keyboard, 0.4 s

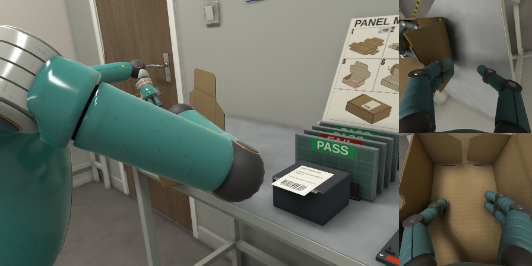R -95 370 911, -14 72 68, 95 -8 29, 70, tips 0 -44 146, 12 43 146, -12 43 147. L -161 312 1132, 38 79 -48, -13 56 82, 44, tips 0 31 146, 12 -30 146, -12 -30 146. Base. Camera 1192, -3 31 95, 100 9 0

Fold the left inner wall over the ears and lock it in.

R> z4 L> d8 r17 s62 k4 j7
